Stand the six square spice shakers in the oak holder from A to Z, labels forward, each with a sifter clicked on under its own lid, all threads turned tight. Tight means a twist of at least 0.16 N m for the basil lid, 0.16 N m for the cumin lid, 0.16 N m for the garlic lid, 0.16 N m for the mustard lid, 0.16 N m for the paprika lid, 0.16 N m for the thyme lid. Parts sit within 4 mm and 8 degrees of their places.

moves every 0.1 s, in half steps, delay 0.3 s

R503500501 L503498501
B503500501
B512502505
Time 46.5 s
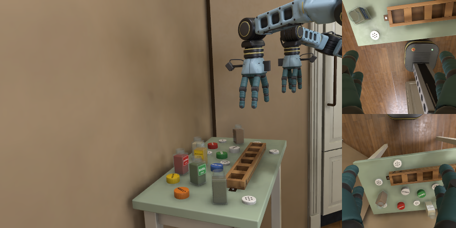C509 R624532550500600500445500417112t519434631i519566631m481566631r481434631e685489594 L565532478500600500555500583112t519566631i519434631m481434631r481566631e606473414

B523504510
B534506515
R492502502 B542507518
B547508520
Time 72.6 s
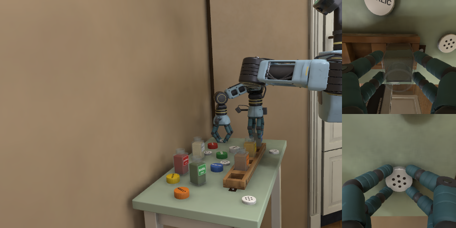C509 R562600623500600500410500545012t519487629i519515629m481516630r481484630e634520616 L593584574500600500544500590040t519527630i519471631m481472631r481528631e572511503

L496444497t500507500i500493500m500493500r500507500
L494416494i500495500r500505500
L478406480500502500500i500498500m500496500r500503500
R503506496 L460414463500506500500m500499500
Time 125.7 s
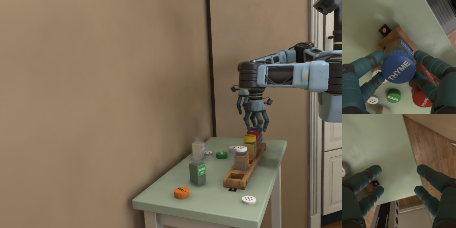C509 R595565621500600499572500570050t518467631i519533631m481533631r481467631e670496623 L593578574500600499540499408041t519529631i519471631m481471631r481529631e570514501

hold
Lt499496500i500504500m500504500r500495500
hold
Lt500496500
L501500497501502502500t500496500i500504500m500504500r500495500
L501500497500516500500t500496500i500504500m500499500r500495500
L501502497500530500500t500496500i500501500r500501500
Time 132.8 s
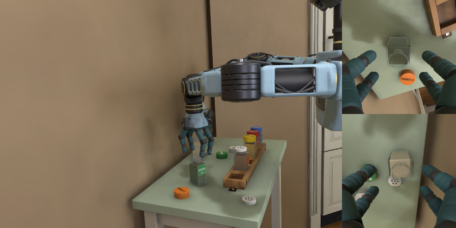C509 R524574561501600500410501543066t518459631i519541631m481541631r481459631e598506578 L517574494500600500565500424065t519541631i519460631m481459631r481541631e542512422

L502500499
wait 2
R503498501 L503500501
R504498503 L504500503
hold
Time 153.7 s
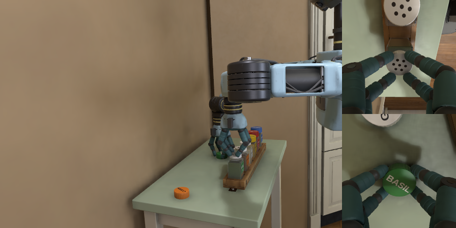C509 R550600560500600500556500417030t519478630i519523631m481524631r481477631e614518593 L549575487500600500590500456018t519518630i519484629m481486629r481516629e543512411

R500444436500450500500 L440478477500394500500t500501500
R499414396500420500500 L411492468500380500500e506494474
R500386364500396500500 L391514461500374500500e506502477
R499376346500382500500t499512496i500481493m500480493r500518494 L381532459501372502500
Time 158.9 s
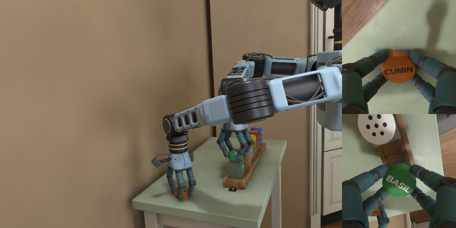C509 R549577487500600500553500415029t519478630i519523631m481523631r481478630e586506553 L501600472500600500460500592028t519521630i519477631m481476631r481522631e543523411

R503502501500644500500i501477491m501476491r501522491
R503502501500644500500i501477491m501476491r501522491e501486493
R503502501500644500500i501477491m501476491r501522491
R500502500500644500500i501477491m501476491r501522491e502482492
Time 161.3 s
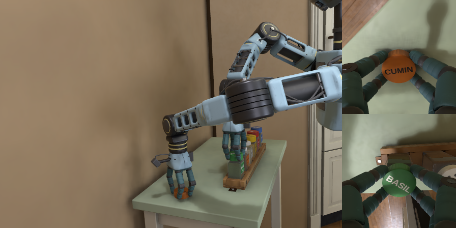C509 R549578487500600500553500585029t519478630i519523631m481523631r481478630e593479533 L501600472500600500460500592028t519522630i519477631m481477631r481523631e543523412

Ri502477491m502476490r502522491
Ri502477491m502476490r502522491
R503500501i502477491m502476491r502522492
Rt499513496i502479492m502478492r502520493
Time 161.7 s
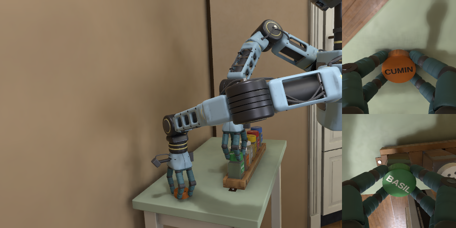C509 R549578487500600500553500585029t519478630i519523631m481523631r481478630e594479533 L501600472500600500460500592028t519522630i519477631m481477631r481523631e543523412

Rt500506498i501490497m501490497r501509497
Rt500499500i500501500m500501500r500499500
R503490501t500497500i500503500m500503500r500497500
R503480501500498500500t500496500i500504500m500504500r500496500
R504464503500494500500t500489500i500511500m500511500r500489500e501496522 L503494501500494500500
R505454504500488500500t500488500i500512500m500512500r500488500 L503488501500484500500
R507460521500486500500t500492500i500508500m500508500r500492500 L506468503500456500500
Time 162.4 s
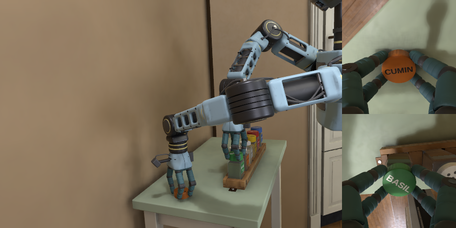C509 R549576487500600500552499585036t519475631i519526631m481527631r481474630e594479533 L501600472500600500460500592028t519522630i519477631m481477631r481523631e543523412

R510478544500484500500i500503500m500503500 L513446507500424500500
R518492581500482500500 L536422521500394500500
R526498617500480500500 L565410538500376500500
R532498644500482500500e542482604 L595404556499366498500
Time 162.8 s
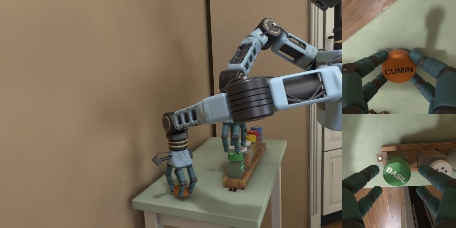C509 R550570490500600500545500589056t519464631i519536631m481536631r481465630e595476539 L502596472500600500439500579028t519522630i519477631m481477631r481523631e543521410

R535498654500482500500e553486608 L618404568499362498500
R535500656500482500500e559492607 L630412573499360498500e495456530
R535500656502482499500e563512618 L633424574499362498500e495458541
R535500656502482499500e572542634 L633448574499362498500e493464556
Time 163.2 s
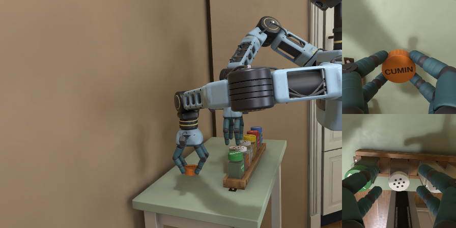C509 R554569513500600500535500594055t519464631i519536631m481536631r481465630e603473557 L516579481500600501401499510028t519522630i519477631m481477631r481523631e544514409

R534500657502482499500e580570641 L630470573501362497500
R528502628502484499500e571572612 L606488559501390497500
R519506587e548554569 L571496539501428497500
R513506550504494498500e527536538 L542500519501460497500
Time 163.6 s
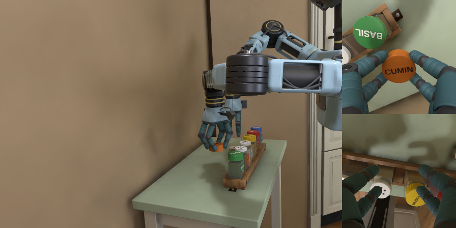C509 R560569541500600499523501597055t519464631i519536631m481536631r481465630e616478581 L540569494499600500428499431028t519522630i519477631m481477631r481523631e543507418

R508504532504496498500e518528525 L527500508501472497500
R507504530502496499500e518526520 L529500512501478497500e503478523
R508506532502496499500e518526520 L536500517501482497500e530390543
R509506534e519524519 L528498514500478500500e558336553
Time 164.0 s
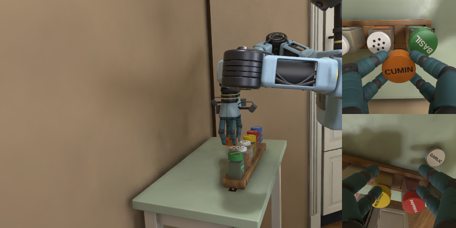C509 R563570554500600500518500598055t519464631i519536631m481536631r481465630e624487591 L550568499500600500457500410028t519522630i519477631m481477631r481523631e542506424

R510504536501496502500e518524517 L518496508500472500500e572342554
R511504533501496502500e519524519 L515496508500470500500e575380555
R510522549500494500500e528544526 L518500508502472499500e572410559
R515554578500488500500e539576536 L518506508500474500500e571430562
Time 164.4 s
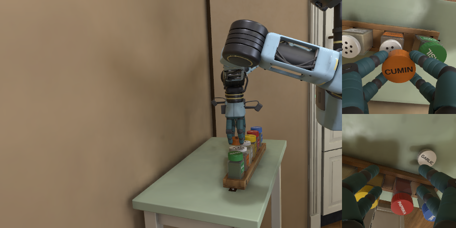C509 R564572561500600500516500599055t519464631i519536631m481536631r481465630e628491595 L555568502500600499470500405028t519522630i519477631m481477631r481523631e550483432

R518584590500486500500e541590535 L515510508501480502500t499487497i501523491m501523491r501477491e556456550
R518596572503484501500e526574523 L510506506e531478529
R512582539503486501500
R504554512
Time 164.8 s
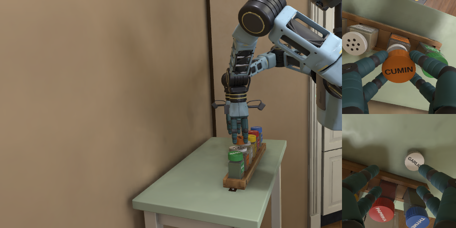C509 R566580573500600499510501600055t519464631i519536631m481536631r481465630e634502601 L558569504500600500486500401028t519522630i519477631m481477631r481523631e563469442

R501528497
R501510497501498502500 Lt499487496i501523491m501523491r501477491
Li501523491m501523491r501477491
Li501523491m501523491r501477491
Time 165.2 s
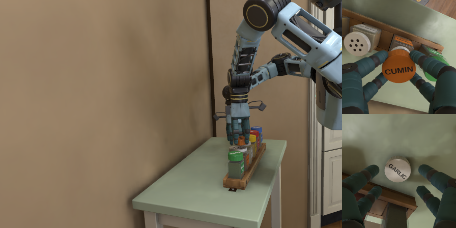C509 R568591578500600500503500600055t519464631i519536631m481536631r481465630e635509602 L558570505500600500488500401028t519522631i519477631m481477631r481523631e565468443

Li501523491m501523491r501477491
Li501523491m501523491r501477491
Li501523491m501523491r501477491
Li501523491m501523491r501477491
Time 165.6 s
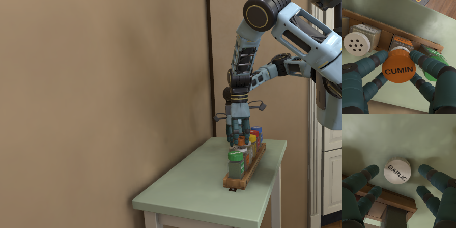C509 R568592578500600500503500600055t519464631i519536631m481536631r481465630e635509602 L558570505500600500487500401028t519522631i519477631m481477631r481523631e565468444

R501498493 L500500496i501523491m501523491r501477491
L499500494i501523491m501523491r501477491
Li501523491m501523491r501477491
Li501523491m501523491r501477491
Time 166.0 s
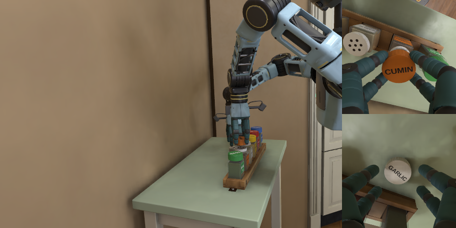C509 R568592578500600500503500600055t519464631i519536631m481536631r481465630e635509602 L558570505500600500487500401028t519522631i519477631m481477631r481523631e564468443

Li501523491m501523491r501477491
R501500497 Li501523491m501523491r501477491
Rt500502500i500498500m500498500r500502500 Li501523491m501523491r501477491
R501506497t500505500i500495500m500495500r500505500 L504504498i501523491m501523491r501477491
R501516497 L504510498i501523491m501523491r501477491
R502526499t500505500i500495500m500495500r500505500 L504518498i501523491m501523491r501477491
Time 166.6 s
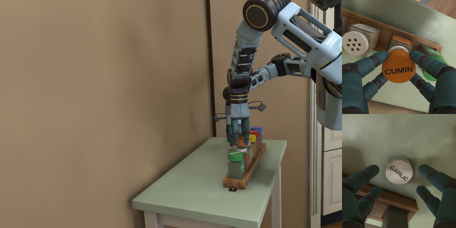C509 R568592577500600500503500600055t519464631i519536631m481536631r481465630e635509602 L558570504500600500487500401028t519522631i519477631m481477631r481523631e564468443

R502534499t500505500i500495500m500495500r500504500e487522498 L502522499i501523491m501523491r501477491
R502532499i500495500m500495500r500504500e491524500 L501526497i501523491m501523491r501477491e500508518
R501526497t500504500i500495500m500495500r500504500 L503526496i501523491m501523491r501477491
R501514497t500504500i500495500m500495500r500504500 L503522496i501523491m501523491r501477491
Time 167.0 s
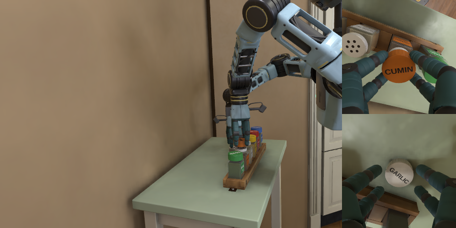C509 R568595578500600500503500600045t519470631i519531631m481531631r481469630e634511602 L558572504500600500487500401028t519522631i519477631m481477631r481523631e564469445

R503508496t500504500i500495500m500495500r500504500 L503516496i501523491m501523491r501477491
Rt500504500i500495500m500495500r500504500 L501508497i501523491m501523491r501477491
Rt499500500i500499500m500499500r500500501 Li501523491m501523491r501477491
Rt500506498i500490497m500490497r500510498 Li501523491m501523491r501477491
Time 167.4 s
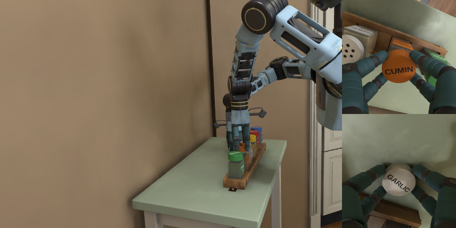C509 R568600577500600500503500600035t519475631i519526631m481526631r481474631e633513602 L558577504500600500487500401028t519522631i519477631m481477631r481523631e564470447

Rt500512496i500481493m500480493r500519494 Li501523491m501523491r501477491
Rt500516495i500476491m500475491r500524491 Li501523491m501523491r501477491
Rm500477491 Li501523491m501523491r501477491
L501502497500518500500i501523491m501523491r501477491
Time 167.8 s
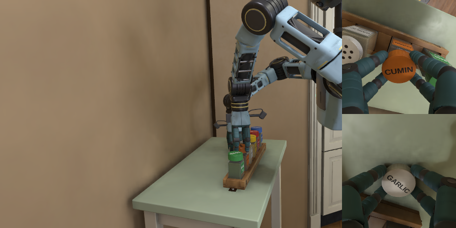C509 R568600577500600500503500600030t519477630i519523630m481523630r481476631e633513602 L558577504500600500487500401028t519522631i519477631m481477630r481523631e564470447

L501502497500546500500i501523491m501523491r501477491
L501502497500580500500i501523491m501523491r501477491
L501502497500608500500i501523491m501523491r501477491
L501502497500628500500i501523491m501523491r501477491
L503502496500638500500i501523491m501523491r501477491
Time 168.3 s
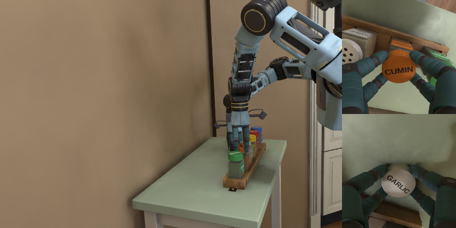C509 R568600577500600500503500600029t519477630i519522630m481522630r481477630e633513602 L558577504500600500471500404028t519522631i519477631m481477630r481523631e562472446

L503502496500644500500i501523491m501523491r501477491
L503502496500644500500i501523491m501523491r501477491
L503502496500644500500i501523491m501523491r501477491
L503502496500644500500i501523491m501523491r501477491
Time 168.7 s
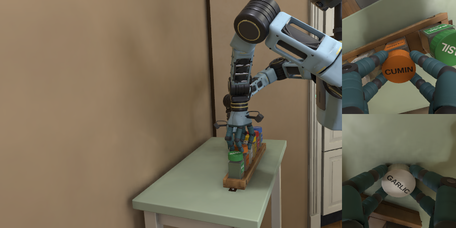C509 R568600577500600500503500600029t519477630i519522630m481522630r481477630e633513602 L558577504500600500412500453028t519522631i519477631m481477630r481523631e556478441

L503502496500644500500i501523491m501523491r501477491
L503504496500644500500i501523491m501523491r501477491e480534488
L503504496499644498500i501523491m501523491r501477491
L503502496499644498500i501523491m501523491r501477491
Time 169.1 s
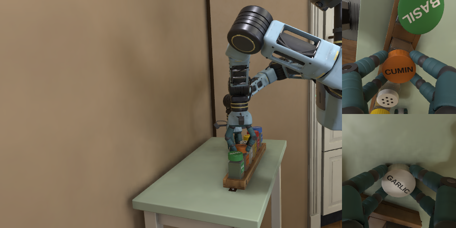C509 R568600577500600500503500600029t519477630i519522630m481522630r481477630e633513602 L558577504500600500408500539028t519522631i519477631m481477630r481523631e551484438

L503502496500644500500i501523491m501523491r501477491
L503502496500644500500i501523491m501523491r501477491e487526493
L503502496500644500500i501523491m501523491r501477491
L503502496500644500500i501523491m501523491r501477491
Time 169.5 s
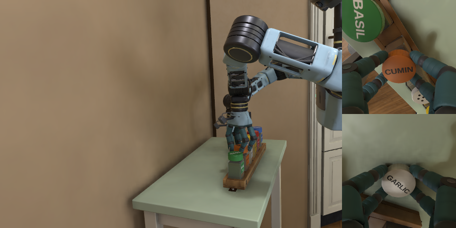C509 R568600577500600500503500600029t519477630i519522630m481522630r481477630e633513602 L558577505500600500473500596028t519522631i519477631m481477630r481523631e548490436

L503504496500644500500i501523491m501523491r501477491
L502504495500644500500i501523491m501523491r501477491e493522495
L502502495499644498500i501523491m501523491r501477491
L502502495499644498500i501523491m501523491r501477491
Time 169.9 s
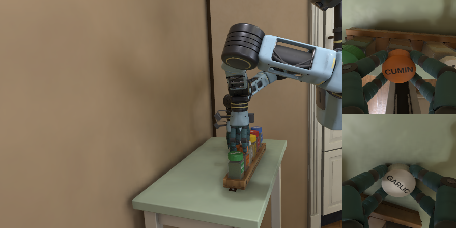C509 R568600577500600500503500600029t519477630i519522630m481522630r481477630e633513602 L558577505500600500558500582028t519522631i519477631m481477630r481523631e546494434

L502502495500644500500i501523491m501523491r501477491
L502504495500644500500i501523491m501523491r501477491e495518498
L502504495500644500500i501523491m501523491r501477491
L503502496500644500500t499486495i501523490m501523491r501477490
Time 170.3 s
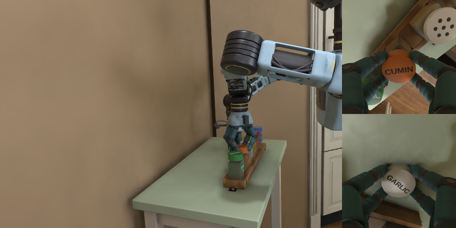C509 R568600577500600500503500600029t519477630i519522630m481522630r481477630e633513602 L558577505500600500600500506028t519522631i519477631m481477630r481523631e545497433

L501502497500632500500i501523491m501523491r501477491
L500502496500616500500i501523491m501523491r501477491
L501502497500592500500t499487496i501523491m501523491r501477491e498508501
L503502496500574500500i501523491m501523491r501477491
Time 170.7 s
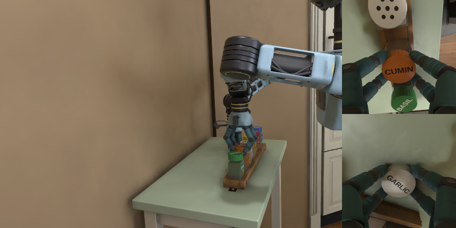C509 R568600577500600500503500600029t519477630i519522630m481522630r481477630e633513602 L558577504500600500567501426028t519522631i519477631m481477630r481523631e544500432

L503502496500558500500i501523491m501523491r501477491
L503502496500550500500i501523491m501523491r501477491
L503502496500544500500i501523491m501523491r501477491
L503502496500544500500i501523491m501523491r501477491
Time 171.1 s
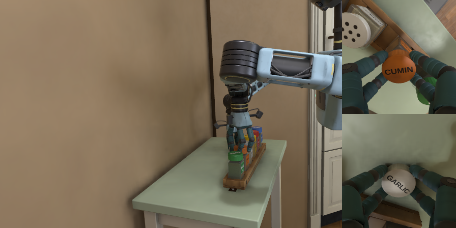C509 R568600577500600500503500600029t519477630i519522630m481522630r481477630e633513602 L558578504500600501518501402028t519522631i519477631m481477630r481523631e544501432

L503502496500536500500i501523491m501523491r501477491e497516499
L505502497500524500500i501523491m501523491r501477491e495534498
L505502497500514500500i501523491m501523491r501477491e492552493
L501498497500500500500i501523491m501523491r501476491e501496502
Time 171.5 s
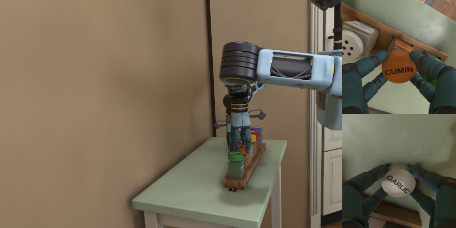C509 R568600577500600500503500600029t519477630i519522630m481522630r481477630e633513602 L558578504500600501491501400028t519522631i519477631m481477630r481523631e543503432

Li501523491m501523491r501476491e504478503
Li501523491m501523491r501477491
Li501523491m501523491r501477491
L501500497i501523491m501523491r501477491
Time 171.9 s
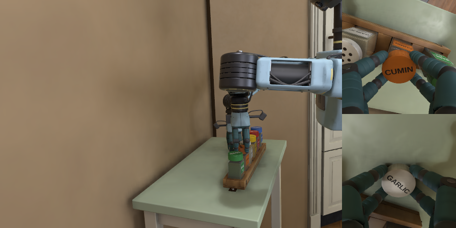C509 R567600577500600500503500600029t519477630i519522630m481522630r481477630e633513602 L558578504500600500485500401028t519522631i519477631m481477630r481523631e543504432

Lt499488497i501520493m501520493r501480493
R501492497500494500500 Lt500495499i500508498m500508498r500491498
R501480497500484500500 Lt500501500i500499500m500499500r500501500
R503450496500456500500 L501496497500496500500t500503500i500497500m500497500r500503500
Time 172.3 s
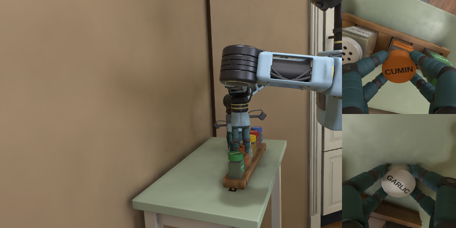C509 R568600577500600500503500600029t519477630i519522630m481522630r481477630e633513602 L558578504500600500486500401028t519522631i519477631m481477630r481523631e543504432

R502418495500424500500 L501492497500486500500t500505500i500496500m500496500r500504500
R500390484500398500500 L503478496500464500500t500513500i500488500m500488500r500512500
R501374472500382500500e510458497 L502464495501440502500t500512500i500488500m500488500r500512500
R500382462500374500500 L498452479501418502500t500508500i500492500m500492500r500508500
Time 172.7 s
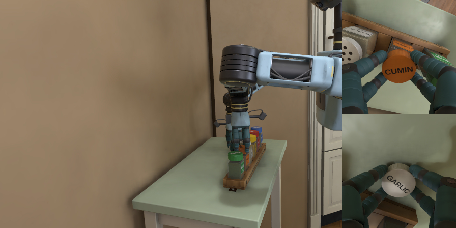C509 R568595577500600500486500599029t519477630i519522630m481522630r481477630e636511602 L558577504500600500487500401034t519525631i519475631m481474631r481525631e543503432

R501400454502370499500 L491444457500404500500t500502500i500497500m500497500r500503500
R500434450501370497500 L481442417502398499500e510464413
R500466450501370497500 L472440379500396500500e519466374
R500488448499370498500 L465440353500396500500e533476346
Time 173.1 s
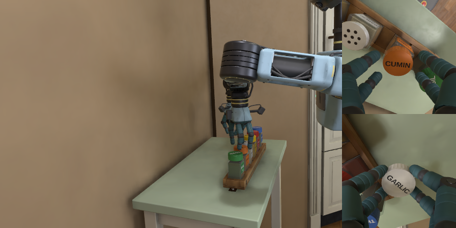C509 R567574573499600500423499564029t519477630i519522630m481522630r481477630e637505602 L558571503499600500526500404055t519536631i519464631m481464631r481536631e544499427

R500496450500370500500 L465440342499396498500e550492339
R500498450500370500500 L465444346499402498500e564506348
R501500452500370500500 L469448358497410499500e568518368
R501500452499370498500i500479492m500478492r500523491 L477462392497432499500e555522407
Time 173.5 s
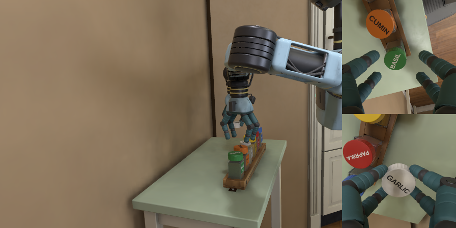C509 R567568564500600500401500488029t519477630i519522630m481522630r481477630e633503601 L552560482499600501579501439055t519536631i519464631m481464631r481536631e549494401

R500498453499372498500 L487476432497456499500e535514447
R500500453498372501500 L494488467497478499500
R501500454498372501500
R502500453498370501500e470500486
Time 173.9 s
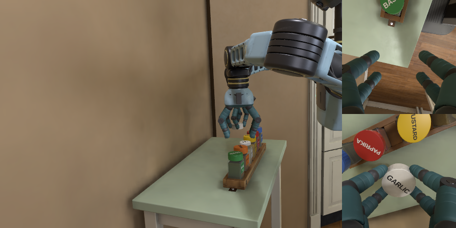C509 R567568555500600500441500419029t519477630i519522630m481522630r481477630e628502599 L547552458499600501599501486055t519536631i519464631m481464631r481536631e560498382

R504500452500370500500e466498482
R501498452500370500500e466498482
R501498452500370500500e466502482
R501498452498370501500e468502483 L502500499
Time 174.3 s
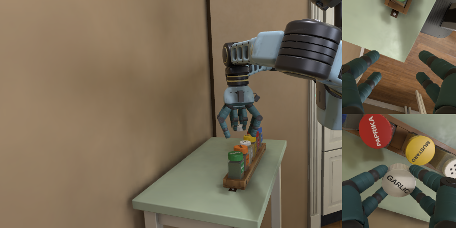C509 R567568547501600500518500402029t519477630i519522630m481523630r481477630e623502596 L546551456500600500600500493055t519536631i519464631m481464631r481536631e561498381

R501500452498370501500e467502481
R502500453498372501500e470502482
R502500453500372500500e466504479
R502498453500370500500e464506476
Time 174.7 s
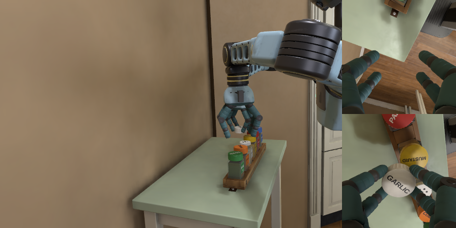C509 R567568538501600500584500446029t519477630i519522630m481523630r481477630e617502593 L546551456500600500600500492055t519536631i519464631m481464631r481536631e561498381

R500500453500370500500e468502478
R501500454498378501500
R501500459498388501500
R502504470498414501500
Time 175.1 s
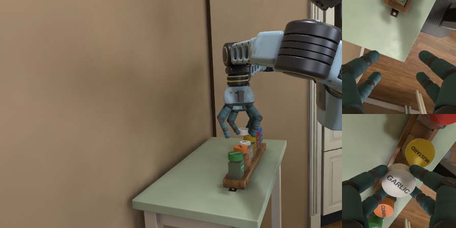C509 R567568529501600501597499524029t519477630i519522630m481523630r481477630e611503589 L546551456500600500600500492055t519536631i519464631m481464631r481536631e561498381

R501508481498446501500
R502508492498474501500
R504504498
hold
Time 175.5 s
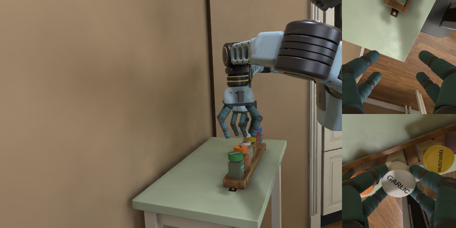C509 R566568522500600500564500577029t519477630i519522630m481523630r481477630e607505586 L546551456500600500600500492055t519536631i519464631m481464631r481536631e561498381

R503500501500500500500
hold
hold
hold
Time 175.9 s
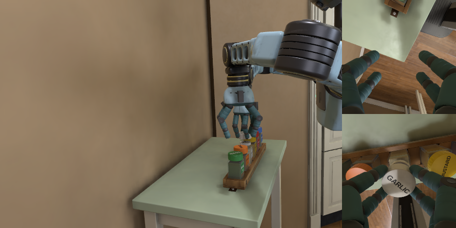C509 R566569521500600500558500582029t519477630i519522630m481523630r481477630e606505586 L546551456500600500600500492055t519536631i519464631m481464631r481536631e561498381

R503500501
R505500504 L504498503
hold
R504500503 L502498504
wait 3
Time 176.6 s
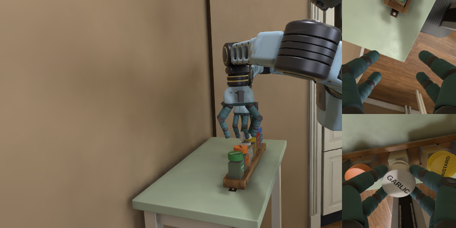C509 R567569522500600500558500582029t519477630i519522630m481523630r481477630e607505587 L546551456500600500600500492055t519536631i519464631m481464631r481536631e561498381

R503504501
R503512501
R503520501
R503524501
R503526501
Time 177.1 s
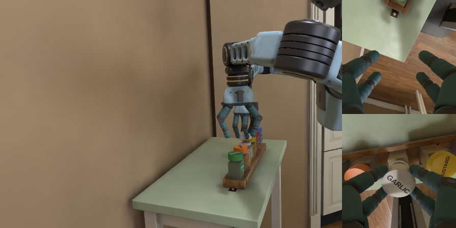C509 R567570522500600500558500582029t519477630i519522630m481523630r481477630e607506586 L546551456500600500600500492055t519536631i519464631m481464631r481536631e561498381

R502526499501498502500e496502497
R502520499e496500497
R503512501
R503506501
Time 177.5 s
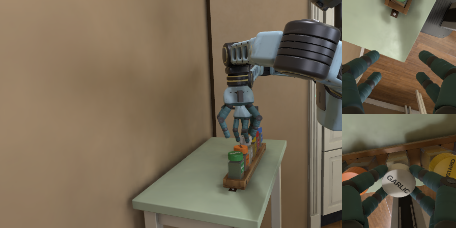C509 R567575522500600500558500582029t519477630i519522630m481522630r481477630e606507586 L546551456500600500600500492055t519536631i519464631m481464631r481536631e561498381

hold
hold
R503502501500528500500
R503502501500558500500
